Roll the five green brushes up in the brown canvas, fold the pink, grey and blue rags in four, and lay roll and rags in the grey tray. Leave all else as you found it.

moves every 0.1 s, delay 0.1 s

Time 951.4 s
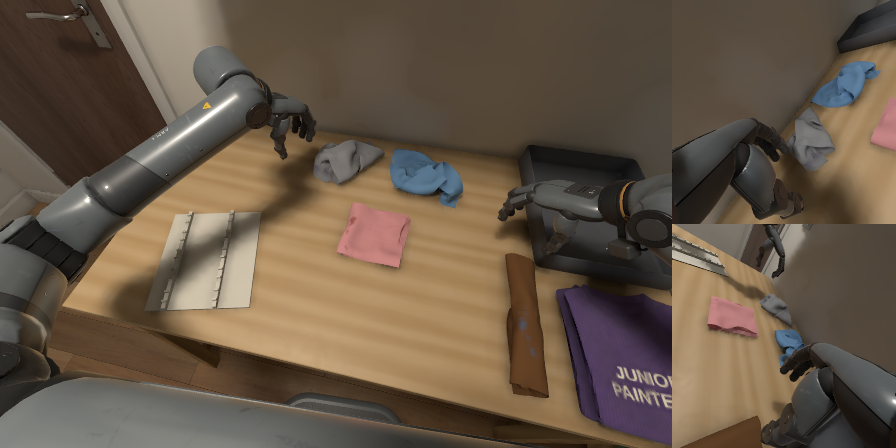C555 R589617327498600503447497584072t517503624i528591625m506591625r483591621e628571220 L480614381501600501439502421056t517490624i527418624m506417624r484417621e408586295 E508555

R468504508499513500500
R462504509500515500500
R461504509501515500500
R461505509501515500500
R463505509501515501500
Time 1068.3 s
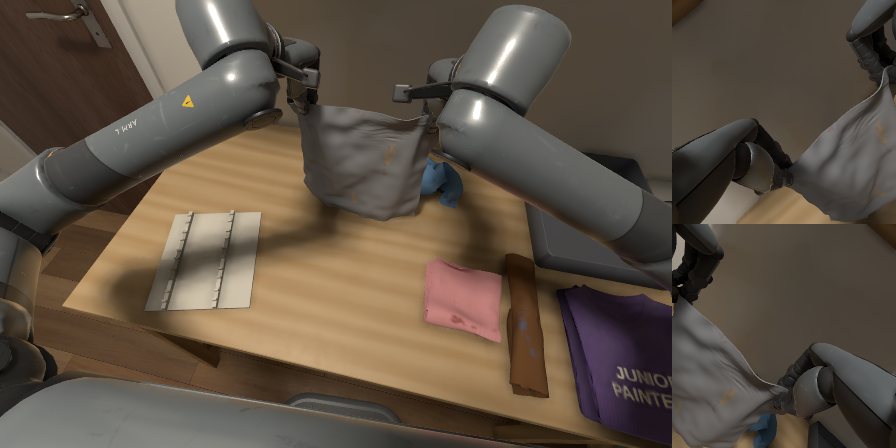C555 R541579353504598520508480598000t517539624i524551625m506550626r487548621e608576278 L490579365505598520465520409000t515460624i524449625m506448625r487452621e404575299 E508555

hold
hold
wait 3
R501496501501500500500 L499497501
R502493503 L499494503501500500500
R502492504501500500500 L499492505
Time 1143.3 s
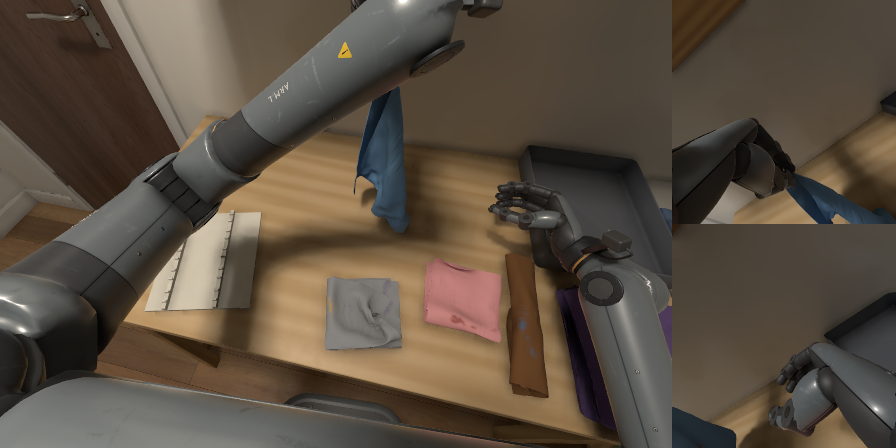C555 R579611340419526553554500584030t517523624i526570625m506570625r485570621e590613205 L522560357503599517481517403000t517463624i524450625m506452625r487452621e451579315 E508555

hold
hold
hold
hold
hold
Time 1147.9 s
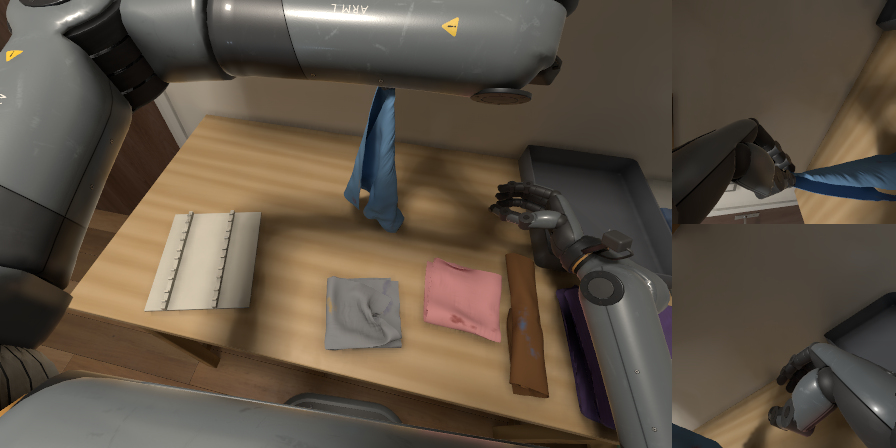C555 R579611340419526553554500584030t517523624i526570625m506570625r485570621e590613205 L522560354444581519474504404000t516463624i524450625m506452625r487452621e453530320 E508555

L501502496492503508500e507482495
L501502497492503508500e508484495
L502502497492503508500e509483494
L502502496492503508500e510484494
L502502496492503508500e511486494
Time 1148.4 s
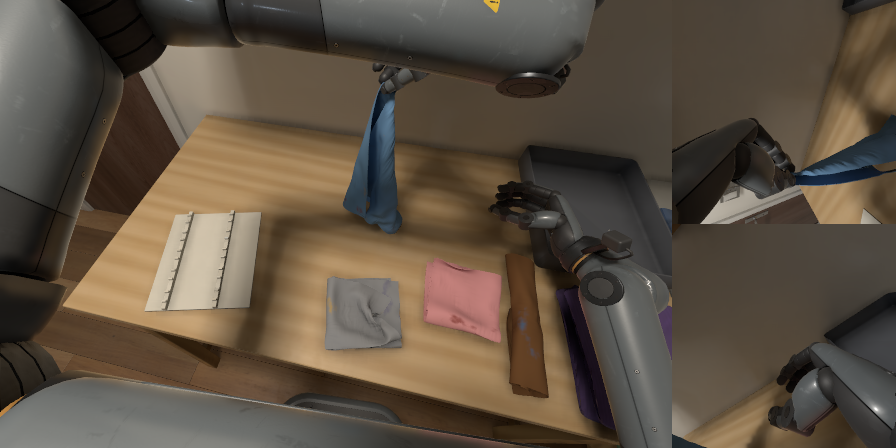C555 R579611340419526553554500584030t517523624i526570625m506570625r485570621e590613205 L522561352432573510470485406000t516463624i524450625m506452625r487452621e458521317 E508555

L501502497493503507500e510487494
L500501498495502504500
L500500499
L500501500500500500500
hold
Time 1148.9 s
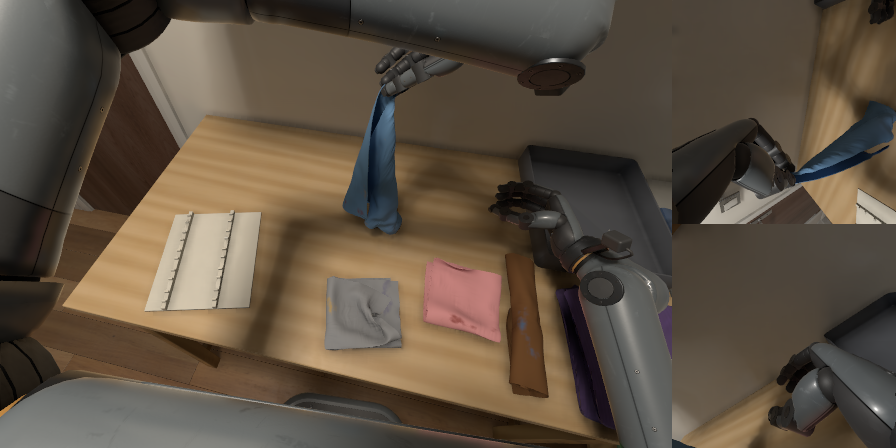C555 R579611340419526553554500584030t517523624i526570625m506570625r485570621e590613205 L522562351426567506468474409000t516463624i524450625m506452625r487452621e460518315 E508555

L500500500
hold
hold
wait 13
R494500496500502500500t500501500m500498500r500498500 L503500499503497498500e503491496
R487501492500503500500t500502500i500499500m500499500 L505501499505494495500e505485493
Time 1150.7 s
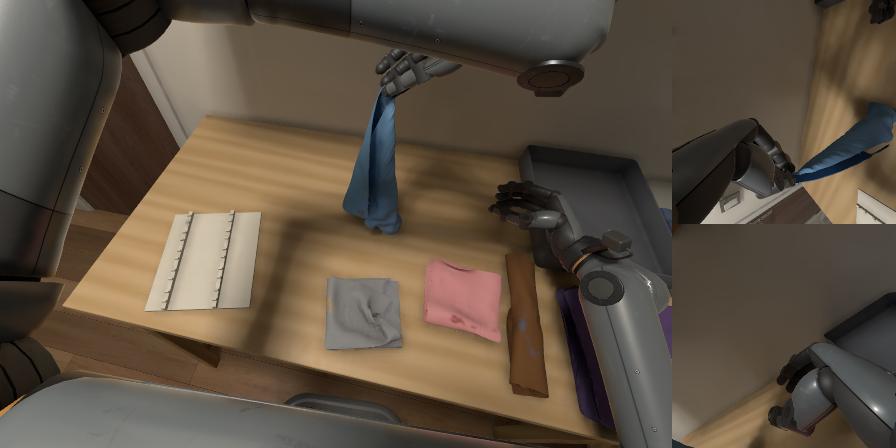C555 R578611339420526553555500583030t517523624i526570625m506569625r485570621e588613204 L523562351427568506470476408000t516463624i524450625m506452625r487452621e461516315 E508555

R485501490500503500500t500507499i500497500m500498500 L506500498506494494500e505484492
R485501491500503500500t500501500i500499500 L506500498506494494500e505486492
R486501492500503500500t500505499i500498499m500498499 L507501499506494494500e506486491
R486502491500503500500t500498500i500500501m500501500 L507502500506494493500e506486491
R486501491500503500500i500500501m500501500 L506501499506494493500e506486491
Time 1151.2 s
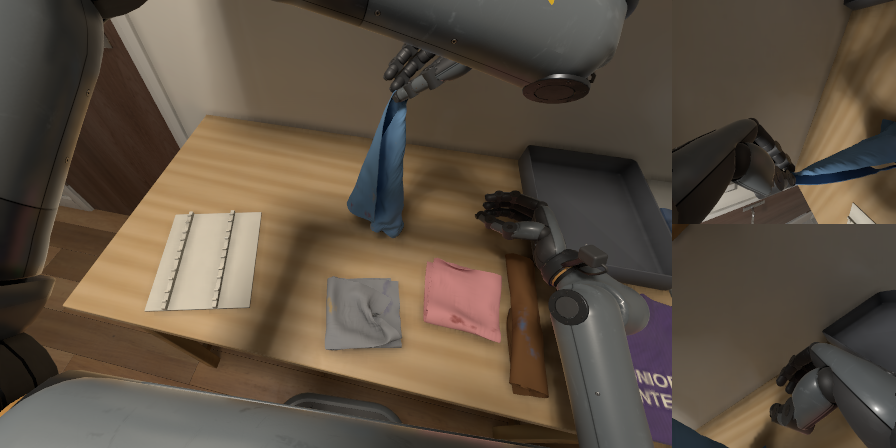C555 R570612334423526558561500580023t517528623i525568624m506567624r486568621e576616199 L527563351435576506479490403000t516463624i524450625m506452625r487452621e464508310 E508555

R486501491500504500500 L505500499506494494500e507488491
R485501492500504500500 L506500501505494494500e505493494
R486502494500503500500i500500499e484498491 L506500502503495493500
R487502495500503500500e492496490 L505500503503496493500
R487502494500503500500e492496490 L506500503503496493500
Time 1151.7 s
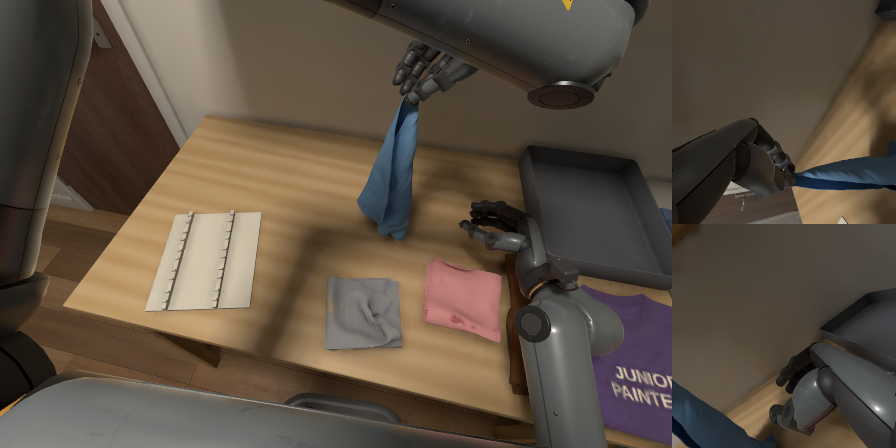C555 R563613331428526564566500575026t517526623i525568624m506568625r486568621e565616194 L530564351444583507489500401000t517463624i524450625m506452625r487452621e466505308 E508555

R486502493500503500500e489497491 L506500503503496494500
R486502494500503500500e487496491 L505500502503496494500
R486501494501503500500e487496492 L505500502503496493500
R487501494501503500500e487496492 L505500503502496494500
R492501497e492498496 L503500502501497496500
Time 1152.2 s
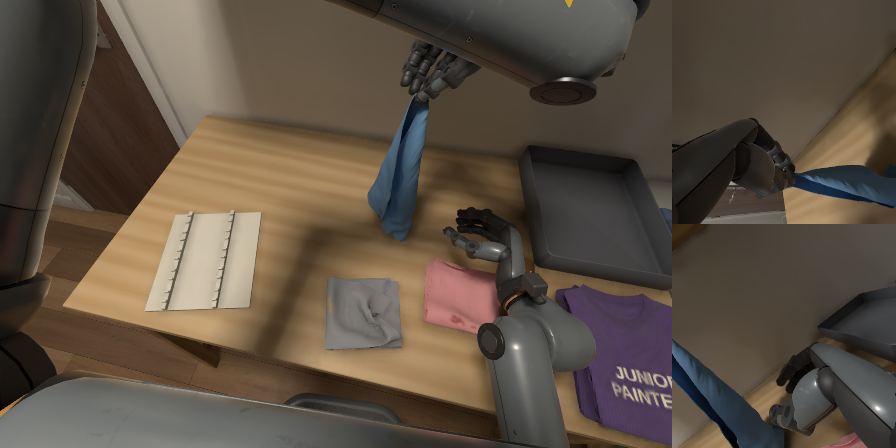C555 R556613327432526569571500571026t517526623i525568624m506568625r486568621e557613189 L534564353454588507497506400000t517463624i524450625m506452625r487452621e467506308 E508555

hold
hold
hold
hold
hold
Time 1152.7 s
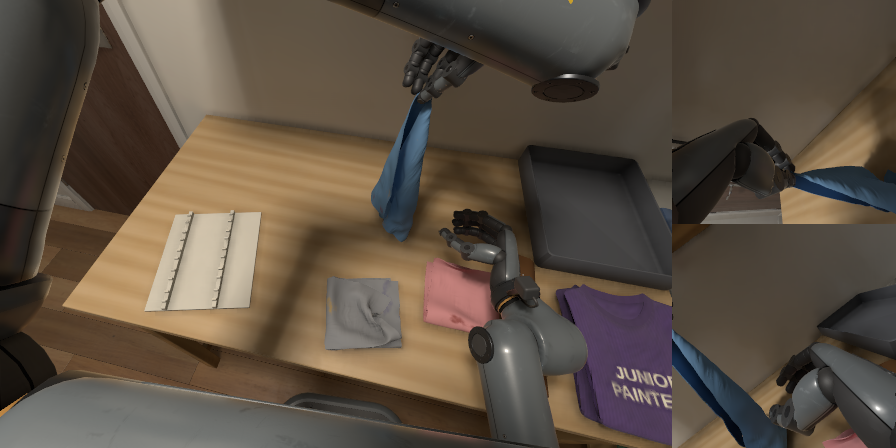C555 R555614327432526569571500570026t517526623i525568624m506568625r486568621e557613189 L534564353455589507498507400000t517463624i524450625m506452625r487452621e467506308 E508555

hold
hold
hold
R497500500 L497498502502498497500
R495500500e497499500 L495496504504495494500
R493500500500501500500e497499500 L494496504505494492500
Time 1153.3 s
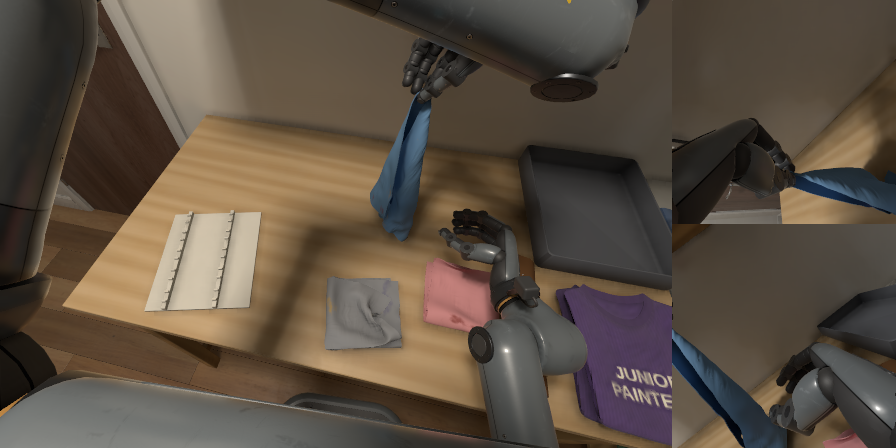C555 R555614327432526569571500571026t517526623i525568624m506568625r486568621e556613189 L533563354458590508501509400000t517463624i524450625m506452625r487452621e465506308 E508555

R494500501e496500500 L494496504505494491500
R494500501500501500500e496501501 L494496504505494492500
R494500501500501500500e496500500 L494496504504494492500
R494500500e496500500 L494497504504494492500
R494499500500501500500e496500500 L494496504505494492500
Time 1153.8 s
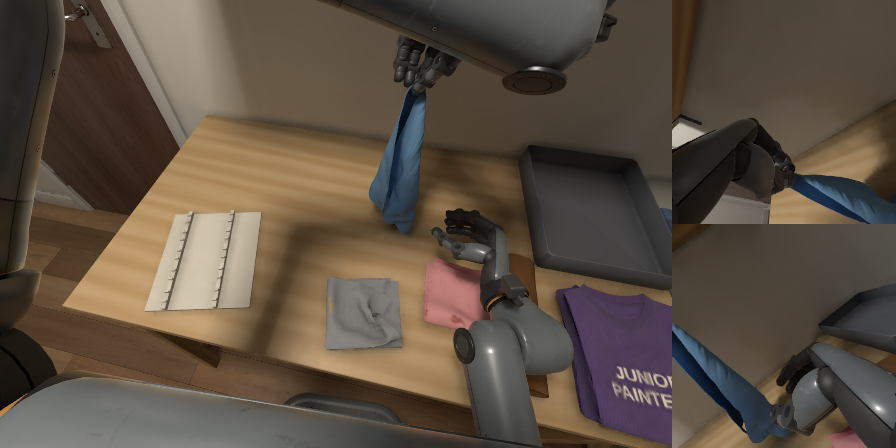C555 R551614328433526570572500569026t517526623i525568624m506568625r486568621e554613189 L531562356471595512515516402000t517463624i524450625m506452625r487452621e458505309 E508555

R494499501e496500500 L494497504505494492500
R494500501500501500500e496499501 L494496504504494493500
R494500501e496500500 L495497504504493494500
R495500500500501500500e496500500 L495498505504492495500
R495500500e495500500 L495499504503492496500
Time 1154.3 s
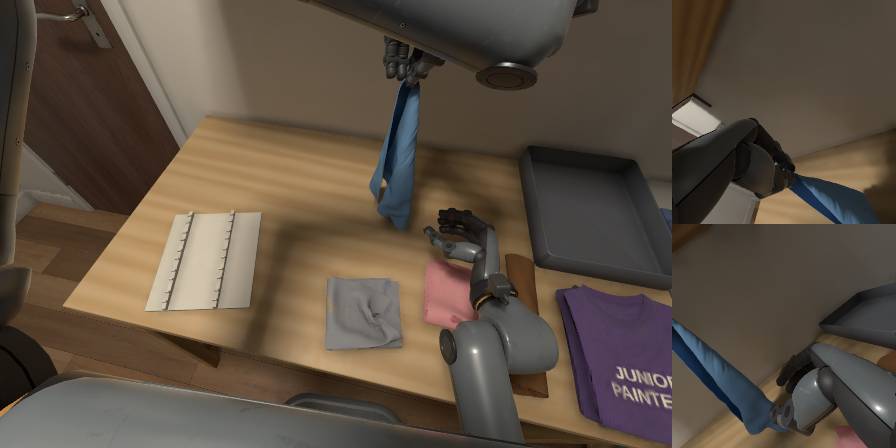C555 R548614328435526571574500568026t517526623i525568624m506568625r486568621e551613189 L528560359483597517529522407000t517463624i524450625m506452625r487452621e455504309 E508555

R494500500e495499500 L495498504503492496500
R494500500500501500500e496499500 L495498504504493496500
R494500501e496500500 L495498504504493496500
R494500501e496500501 L495499504503492496500
R494500500500501500500e495499500 L494499504503492496500
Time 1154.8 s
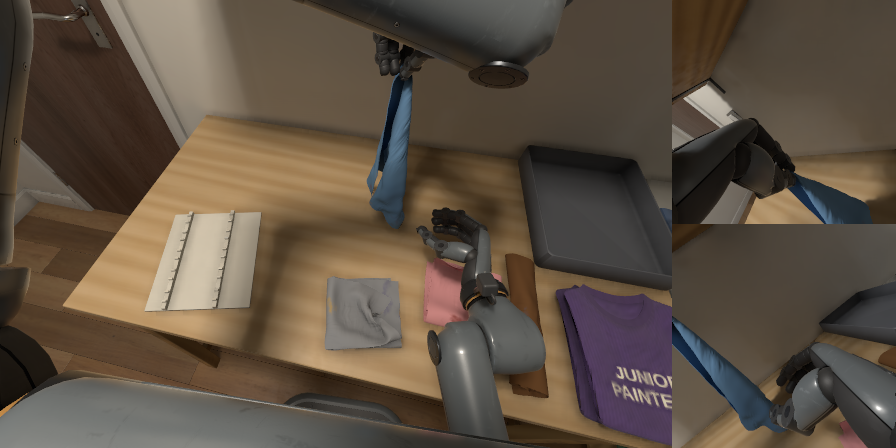C555 R545614329436526572575500567026t517526623i525568624m506568625r486568621e549613189 L525559361488597522544525414000t517463624i524450625m506452625r487452621e455505309 E508555

R494500500e495499500 L495499504504492496500
R494500500500501500500e496500500 L495498504504493496500
Re498500500 L497499502502496498500
R499500500
hold
